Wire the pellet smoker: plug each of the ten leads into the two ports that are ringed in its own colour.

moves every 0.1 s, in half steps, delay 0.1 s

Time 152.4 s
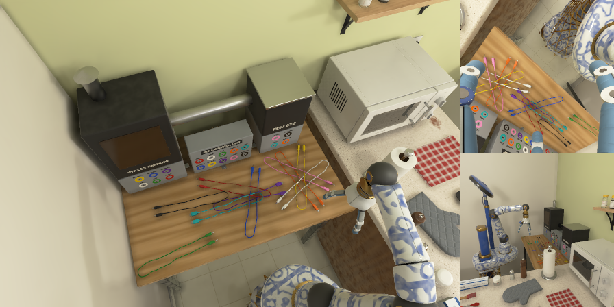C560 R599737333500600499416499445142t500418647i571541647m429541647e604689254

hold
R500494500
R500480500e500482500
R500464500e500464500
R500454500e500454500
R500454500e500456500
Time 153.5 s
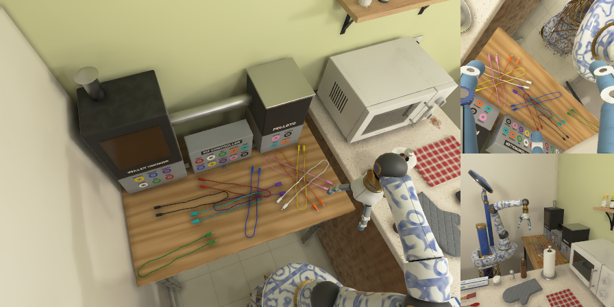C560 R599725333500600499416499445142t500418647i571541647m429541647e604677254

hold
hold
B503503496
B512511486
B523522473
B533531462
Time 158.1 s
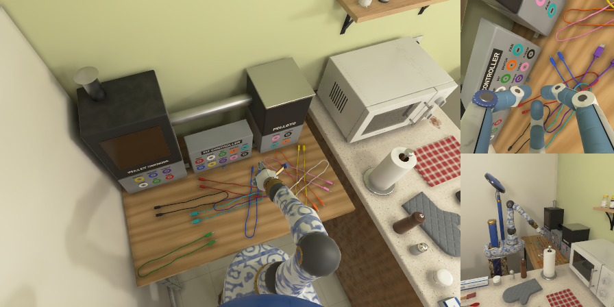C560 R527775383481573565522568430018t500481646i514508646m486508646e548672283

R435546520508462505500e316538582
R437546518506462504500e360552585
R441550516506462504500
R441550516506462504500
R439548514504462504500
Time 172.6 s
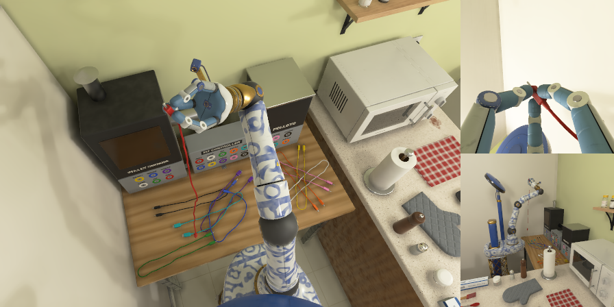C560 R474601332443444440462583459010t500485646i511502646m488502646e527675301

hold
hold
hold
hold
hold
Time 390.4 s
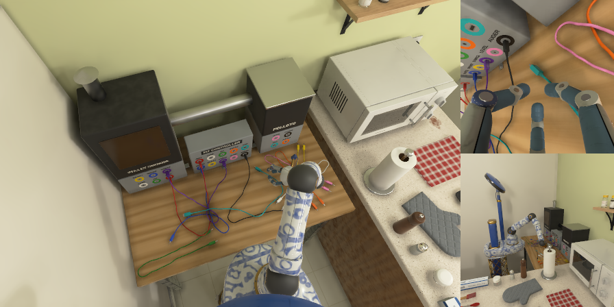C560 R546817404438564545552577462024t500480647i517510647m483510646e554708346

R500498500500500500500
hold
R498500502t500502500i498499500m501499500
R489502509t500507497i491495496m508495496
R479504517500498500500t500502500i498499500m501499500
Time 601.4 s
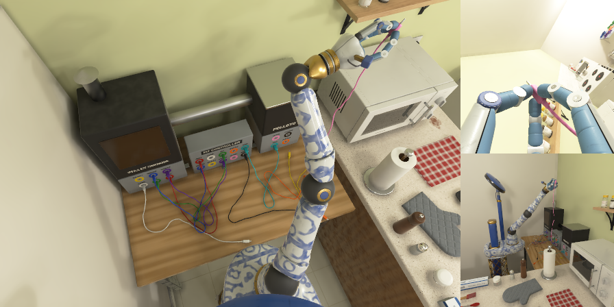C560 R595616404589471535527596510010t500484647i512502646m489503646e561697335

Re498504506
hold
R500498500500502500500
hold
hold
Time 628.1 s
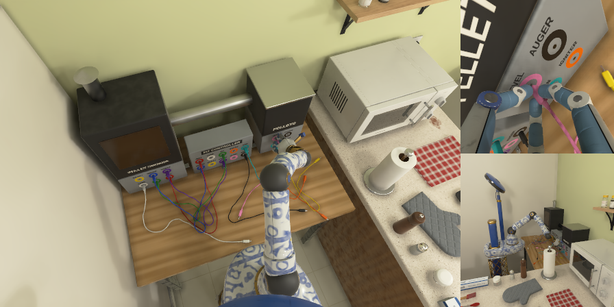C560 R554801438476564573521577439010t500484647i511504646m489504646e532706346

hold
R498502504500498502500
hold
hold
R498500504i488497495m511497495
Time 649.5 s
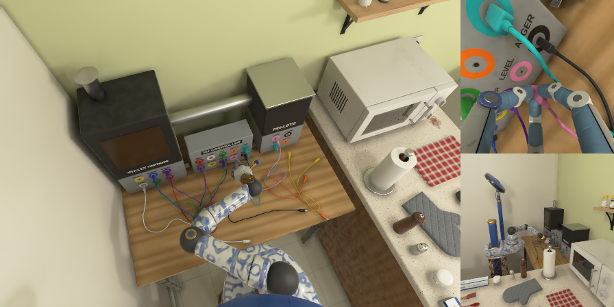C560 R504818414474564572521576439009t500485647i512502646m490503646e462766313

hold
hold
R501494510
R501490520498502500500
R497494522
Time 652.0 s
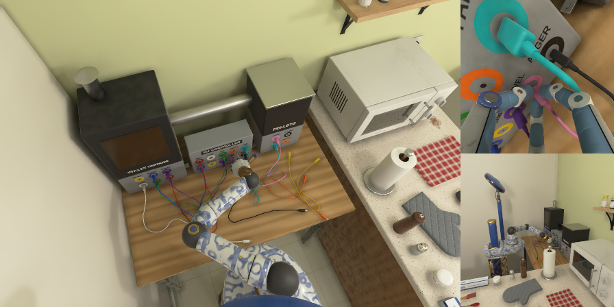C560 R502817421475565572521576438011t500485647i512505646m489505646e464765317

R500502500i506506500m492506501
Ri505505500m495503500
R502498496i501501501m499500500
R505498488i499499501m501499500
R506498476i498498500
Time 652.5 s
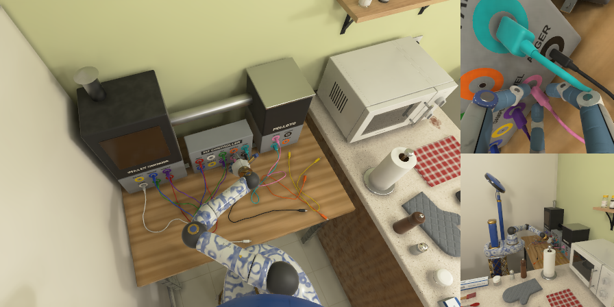C560 R502817421475565572521576439025t500481647i518511647m482511647e464765317

R506496474502498500500m501499500
R505496480
R505498488
R502498496
hold
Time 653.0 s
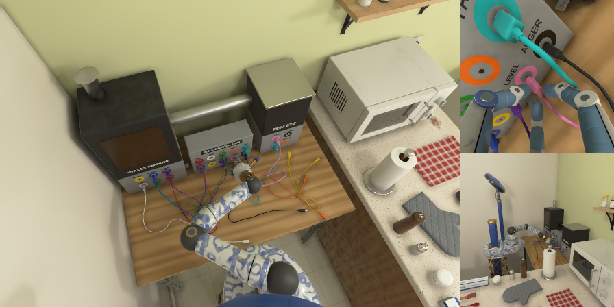C560 R504817416474564572522577440022t500481647i516510647m483510647e463765314

hold
Rt500503500i498499500m503499500
R500498500t500505500i496497500m505497500
Rt500505500
R502498500t500505500i496497500m505497500
R502498500t500505500i496498500m505497500
Rt500505500i495498500m505497500
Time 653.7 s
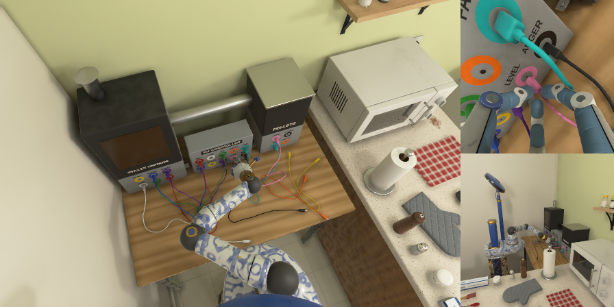C560 R504816416474564572522577439011t500487647i512507647m488507647e463765314

Rt500505500i495498500m505497500e500510498
R498500504t500505500i495497500m505497500
R498500506t500505500i495497500m505497500
R497498508t500506499i495496499m506496499
R495498510t500507499i499499499m507496498
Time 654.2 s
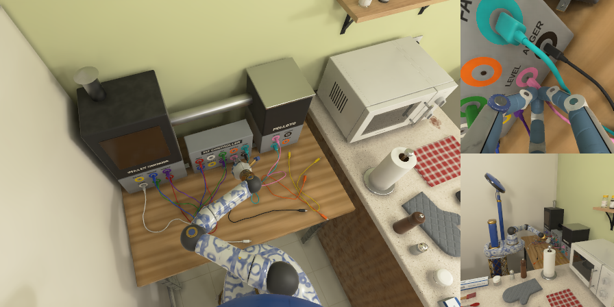C560 R504816417474564572522577439000t500493648i507505648m493504648e463766314

R493498514t500514492i483489488m518488487
R493498516t500529479i465478468m536477466
R493500520t500539463i454471441m546470438
R493500520t500540459i452470431m548469428
R491498521t500538461
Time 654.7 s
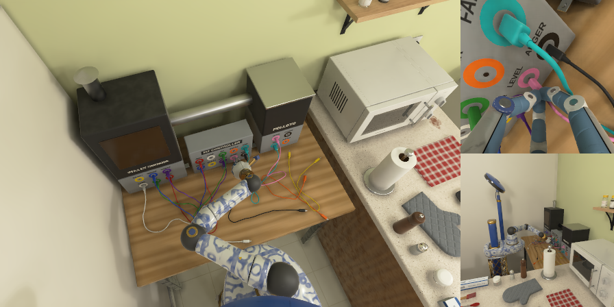C560 R503816417475565572522576439000t500500645i507506648m494507649e463765315

R491500521t500536463
Rt500535464
hold
hold
hold
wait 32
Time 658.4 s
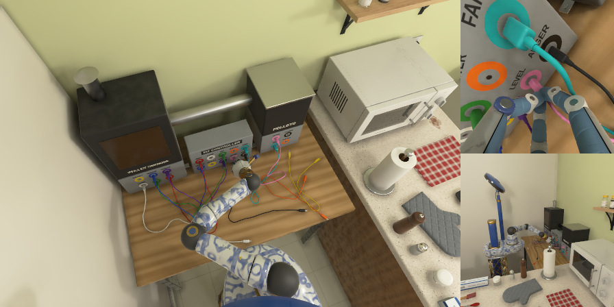C560 R503815418475565571522576439000t500502643i507507648m494507649e463765315

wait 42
R498500504t500534465i453470434m547469430
R500498494t500522480i461475457m539474455
R501498492t500497497i487490487m512489486
R503494492t500481502i508503498m490502497
R505484488t500482503i511506499m487505498
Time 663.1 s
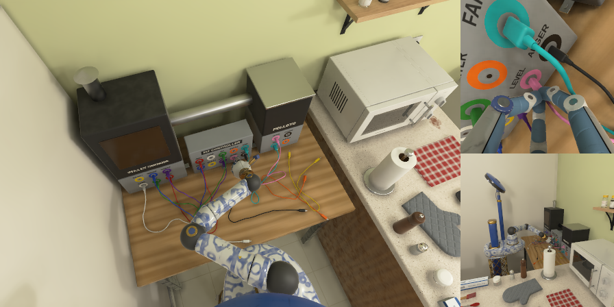C560 R503815418475565572522576439000t500498644i508504648m494505648e463765315

R511472483500502500500i510506501m489505501
R527456482500508500500
R543442483500516500500
R565438488500526500500i500501500e500464504
R584442495500534500500
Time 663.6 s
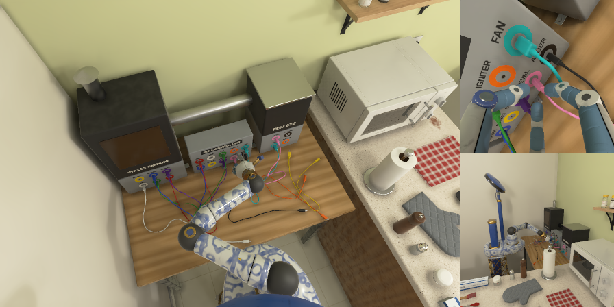C560 R509806414479564574518577438024t500480647i518510646m483510646e462759313

R598454502500538500500
R604466507500538500500e518480533
R606480511500540500500e520494537
R608490511500540498500
R610500511500540498500
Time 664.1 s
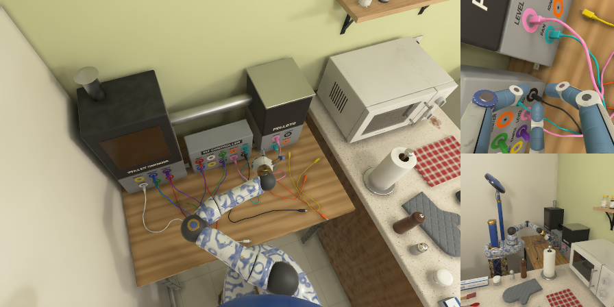C560 R535795414503564577496577436024t500480647i517510646m483510646e466752320

R610508511500540500500
R608514511500540500500e533508546
R606522509500538498500e537516547
R604530509500538498500e539518547
R604538509500540500500e541522547
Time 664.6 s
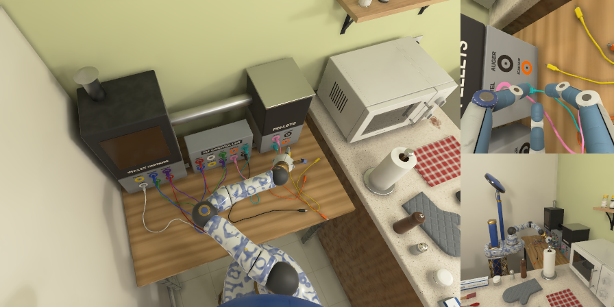C560 R565797416530564570474576441024t500480647i517510646m483510646e475752333

R600548508500540500500
R594556508500538498500
R580558507500534498500
R564558506500530500500
R542548507500518500500e531520522
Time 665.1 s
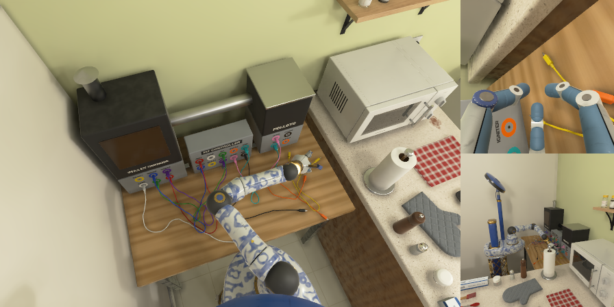C560 R591810418552564556456577453024t500480647i517510646m483510646e487757345

R524538508500508500500e521528513
R510520505
R502506502
hold
R500500500
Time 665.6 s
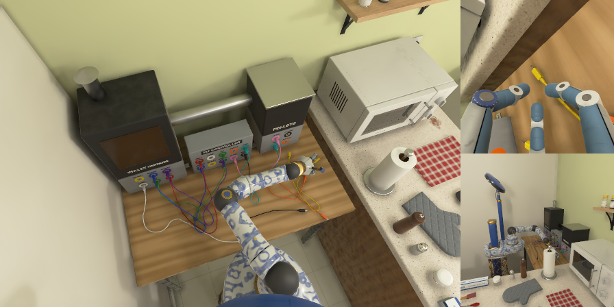C560 R597818419557564551452576457024t500480647i517510646m483510646e492761348

R502500502i500499500
R511502511500502500500
R521504519500504500500
R528508526500506500500
R530514526500508500500
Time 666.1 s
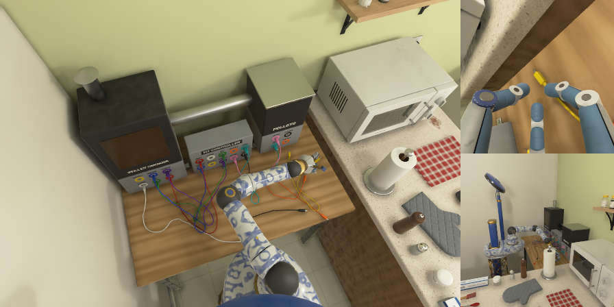C560 R600818422558564550451576458024t500480647i517510646m483510646e495761350

R527520524500508500500
R523524520500508500500
R517528515500506500500
R513530511
R506528504
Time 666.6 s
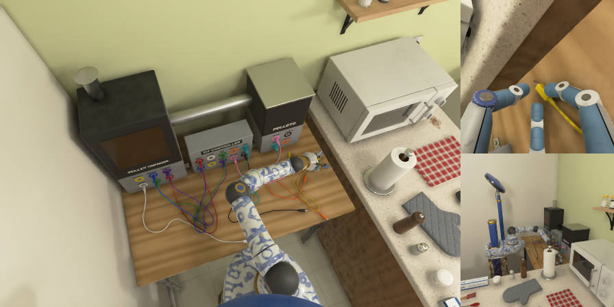C560 R607824428561565546448576461024t500480647i517510646m483510646e503761355

R502522502
R500514500500500500500
Rt500501500i500503501m500503501
Ri500505502m500505502
hold
Rt500504500i489498500m511497500
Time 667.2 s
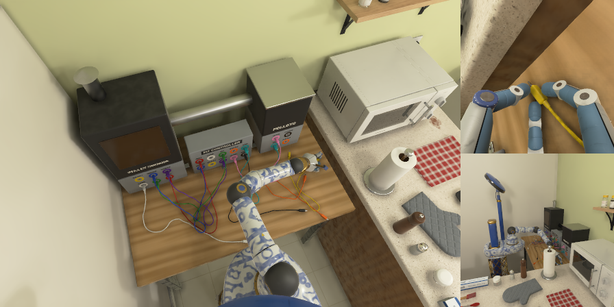C560 R607827428561564546449577462020t500481647i517506646m483506646e505763355

Ri477493490m523493490
Ri479494491
Ri483499493m517499492
Ri483501493m517501493
hold
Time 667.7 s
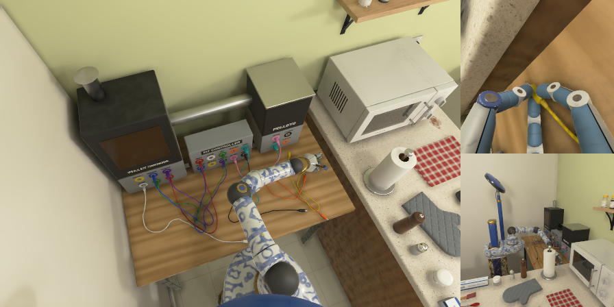C560 R607828428561564546448577461009t500484647i511501645m489501645e505763355

hold
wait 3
R500486496
R503470490e488490495
R505448484
R506430476
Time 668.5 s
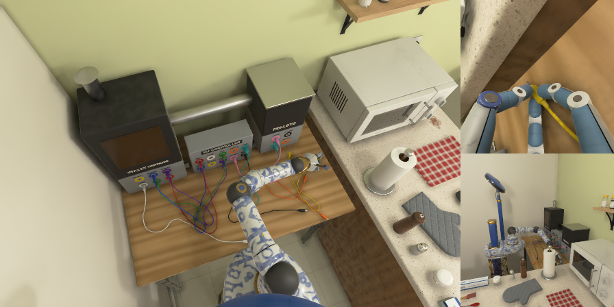C560 R608825427561564546448577461010t500484647i511503646m489503646e504762355

R506412472502500496500
R502402472504500494500e469458484
R498398474507498492500e469462482
R496398476507498490500e469460480
R493396478507498488500e469460478
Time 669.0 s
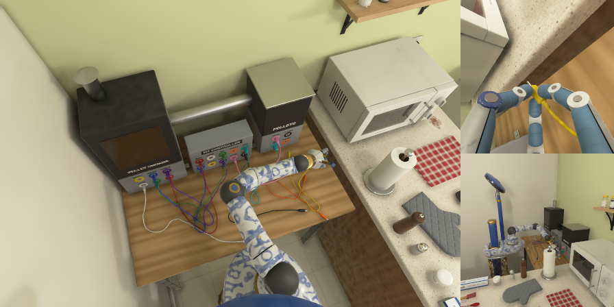C560 R608802420563561549451579463010t500484647i511503646m489503646e498751352

R489396479509498489500e469462476
R485396481509498489500e470464474
R483396483509498489500e470466472
R481398487509498487500e470468470
R479398487511498487500e472472470
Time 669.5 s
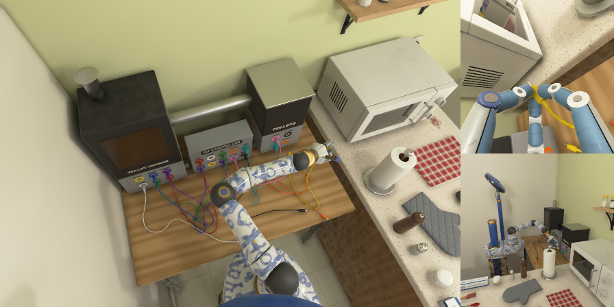C560 R605774414567551554460586469010t500484647i511503646m489503646e489741345

R479398487511498487500e470472468
R477398488511498487500e474472468
R477396490511498487500e476474468
R475398490511498487500e478478471
R473398490511498487500e480480471
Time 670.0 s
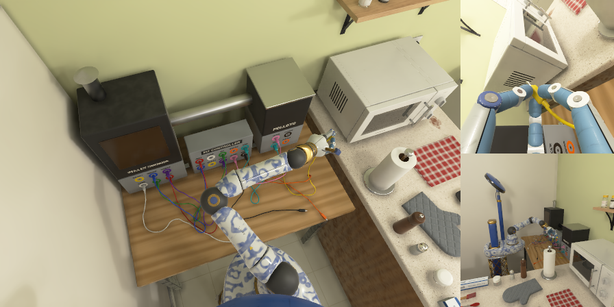C560 R599747411571537560472593476010t500484647i511503646m489503646e482733337

R472398492511498487500e482482473
R472398492513496487500e484484475
R472398492513496485500
R472400492513498485500
R472400492513498487500
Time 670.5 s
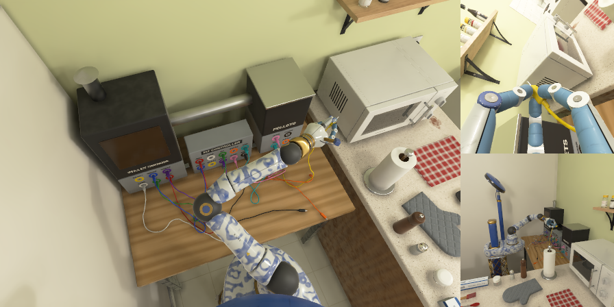C560 R592719409573522565484598486010t500484647i511503646m489503646e478728329

R472398494511496487500e493488484
R472398494511496487500e497492490
R470398494513498487500
R472398494513498487500
R472400494513496487500
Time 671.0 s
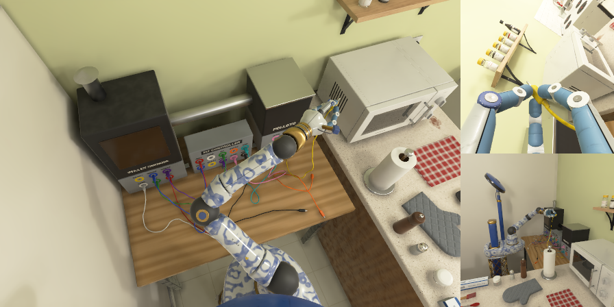C560 R584692407573506568495600496010t500484647i511503646m489503646e476724325

R474400494513496487500
R474398494513496487500
R474398496513498487500e512486505
R474398496513498487500e515486509
R476400496513496487500e518480505
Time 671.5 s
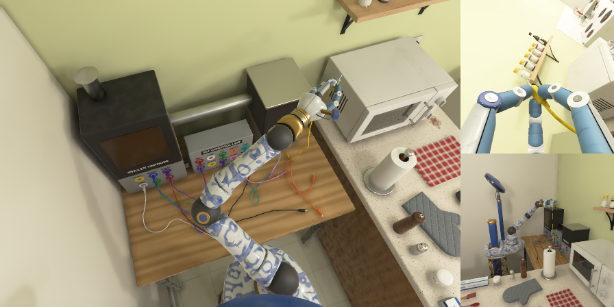C560 R577664405571490570507600507010t500484647i511503646m489503646e478718324

R478398497513496487500
R480396495513496489500
R482396497513496489500e528460498
R484398497511496491500e533454492
R490406497507498492500e538458498
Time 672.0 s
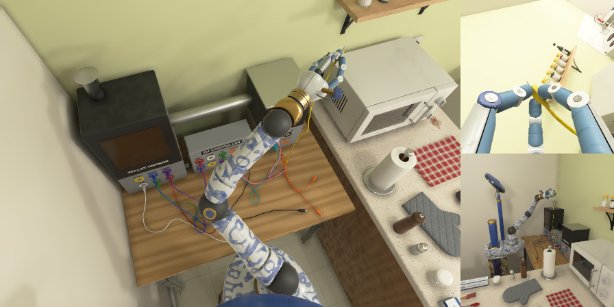C560 R572636404567475570517597518010t500484647i511503646m489503646e485711326

R494418500504500494500e542458499
R496438502e535464492
R498456498502498498500
R498476498
hold
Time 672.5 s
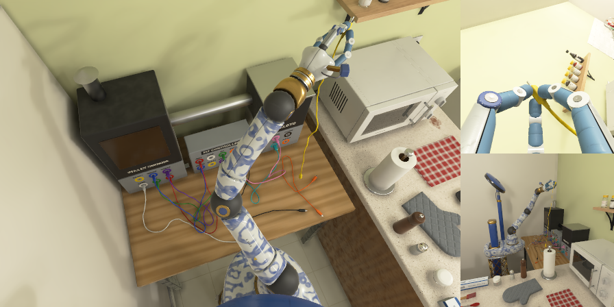C560 R570617404566471569520596521010t500484647i511503646m489503646e495701325

hold
hold
hold
hold
hold
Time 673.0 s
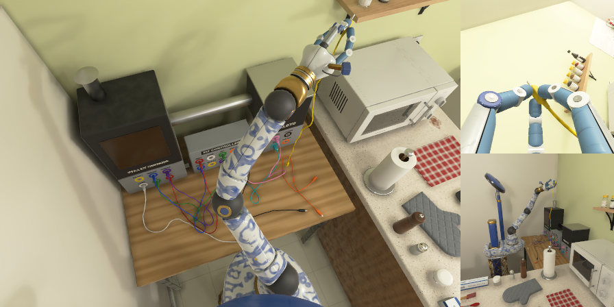C560 R570616404566470569521595522010t500484647i511503646m489503646e495700325

hold
hold
hold
hold
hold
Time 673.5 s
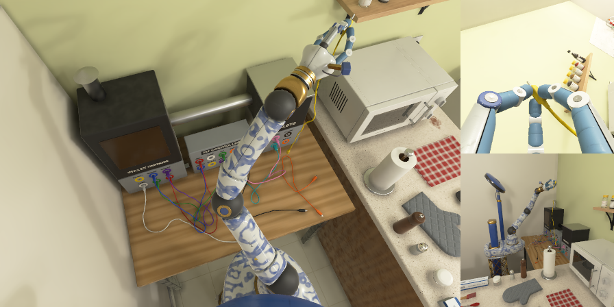C560 R570616404566470569521595522010t500484647i511503646m489503646e495700325

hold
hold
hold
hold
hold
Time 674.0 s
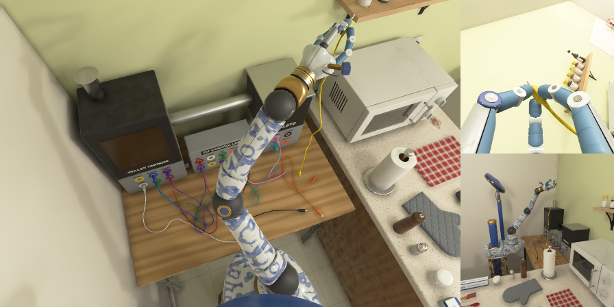C560 R570616404566470569521595522010t500484647i511503646m489503646e495700325

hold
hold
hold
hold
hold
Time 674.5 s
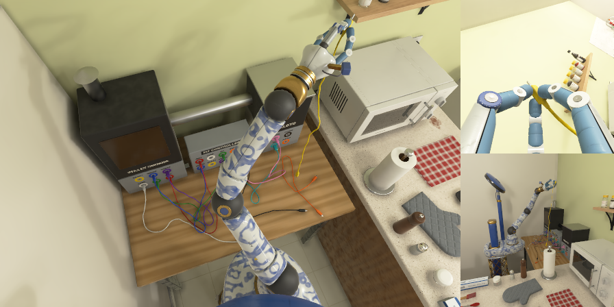C560 R570616404566470569521595522010t500484647i511503646m489503646e495700325

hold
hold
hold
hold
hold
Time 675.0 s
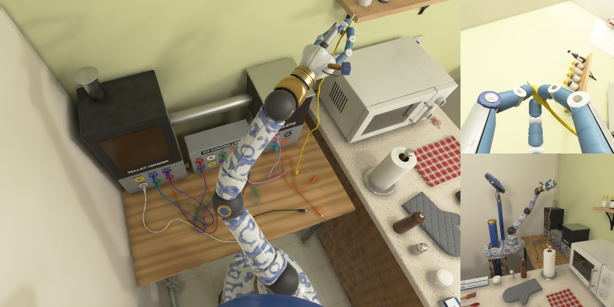C560 R570616404566470569521595522010t500484647i511503646m489503646e495700325

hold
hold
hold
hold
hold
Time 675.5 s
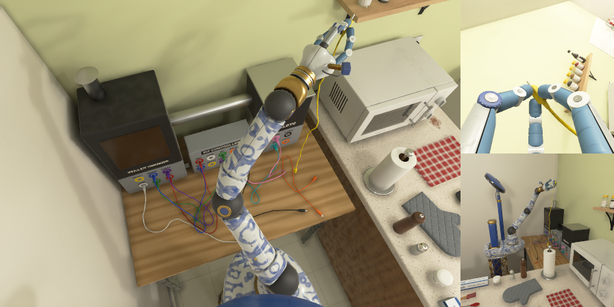C560 R570616404566470569521595522010t500484647i511503646m489503646e495700325

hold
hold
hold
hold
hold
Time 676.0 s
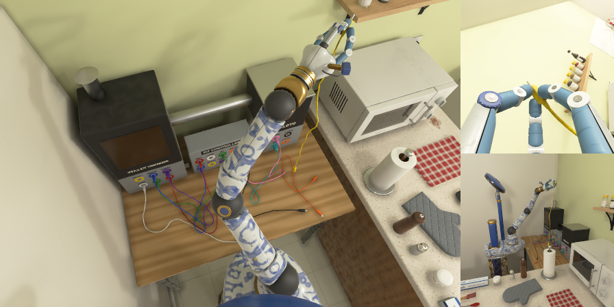C560 R570616404566470569521595522010t500484647i511503646m489503646e495700325

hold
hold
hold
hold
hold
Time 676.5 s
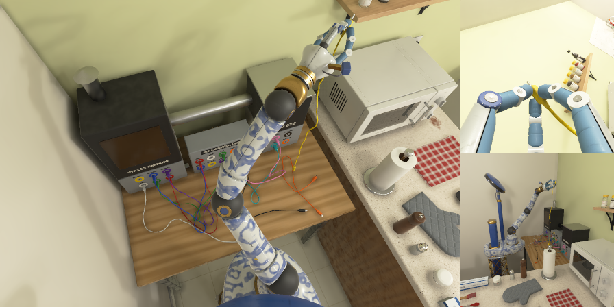C560 R570616404566470569521595522010t500484647i511503646m489503646e495700325

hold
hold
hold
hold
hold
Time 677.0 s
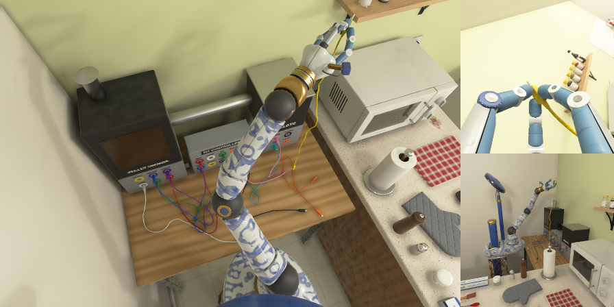C560 R570616404566470569521595522010t500484647i511503646m489503646e495700325

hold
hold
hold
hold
R496504498
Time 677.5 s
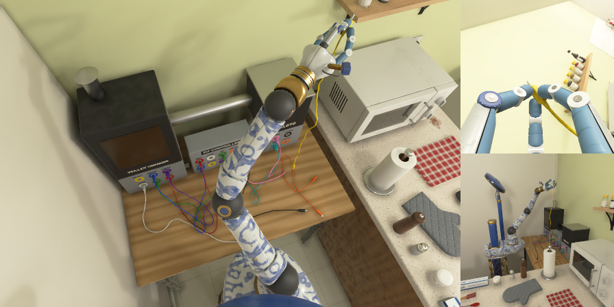C560 R570616404566470569521595522010t500484647i511503646m489503646e495700325

R490508493500498502500
R483512487498496502500
R479516483498496502500
R473522478498496504500
R469528476496494504500
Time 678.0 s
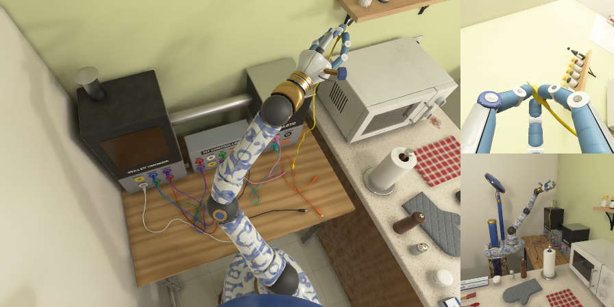C560 R567619402564471571519596521010t500484647i511503646m489503646e491701321

R462532471494494504500
R458536467494492504500
R450544463494492506500
R447548458494492506500
R439552454494490506500
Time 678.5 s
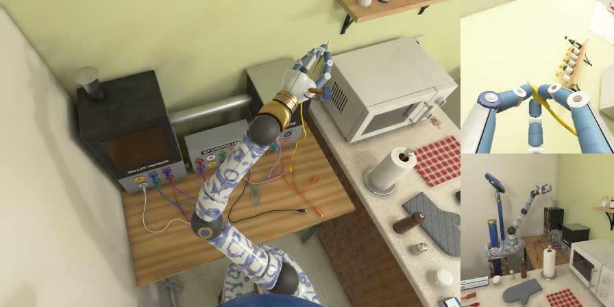C560 R556628394560477576514597518010t500484647i511503646m489503646e479705310

R435556452491490507500e453530427
R427558449490490507500e456524403
R417562449490490507500e465520384
R409566448490488507500e472528380
R401570449490488507500e477540390
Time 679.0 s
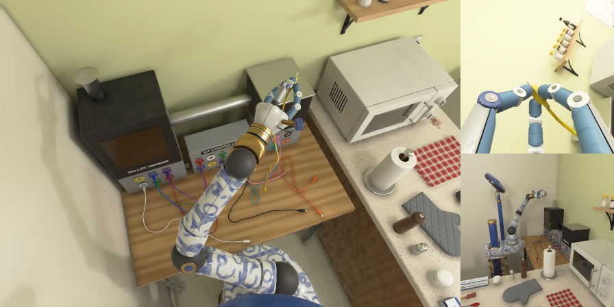C560 R537644382553486583508599512010t500484647i511503646m489503646e467712286

R397568453488490507500e480550410
R393570457488490505500e481558429
R390568461488488505500e482564445
R388568465488488505500e485566457
R388566469488490505500e488562465
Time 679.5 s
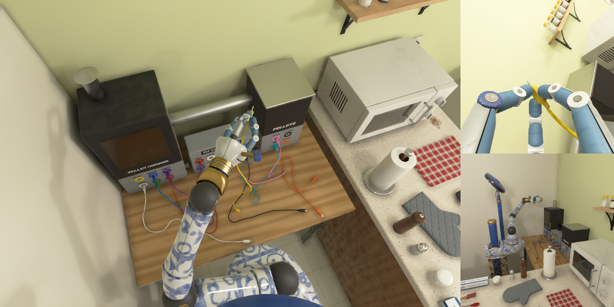C560 R508663370544496590502600504010t500484647i511503646m489503646e461726262

R386564471488490505500e499544456
R386564471488490505500e503538456
R388566469488488505500e502542464
R390568471488488505500e502540472
R390572473488488505500e506528470
